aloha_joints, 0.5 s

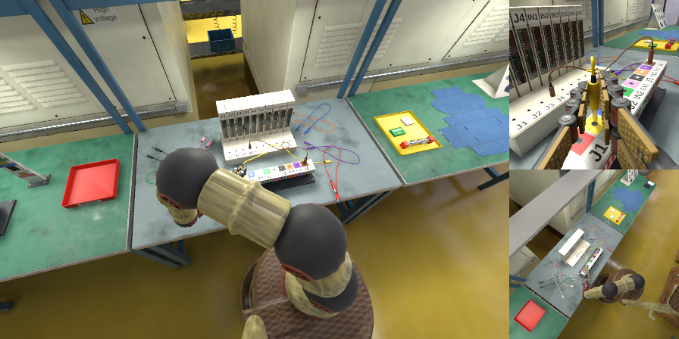R joints -50 25 50 91 -74 87 -14, 490 130 176, 56 -82 -13, -82 -57 1, 12. Torso joints 253. Base. Camera 42 180 929, 50 -12 -86, -23 -97 0
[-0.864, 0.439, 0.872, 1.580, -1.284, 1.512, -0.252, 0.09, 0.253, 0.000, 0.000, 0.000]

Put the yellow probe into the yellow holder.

[-0.863, 0.474, 0.880, 1.557, -1.286, 1.505, -0.232, 0.06, 0.253, 0.000, 0.000, 0.000]
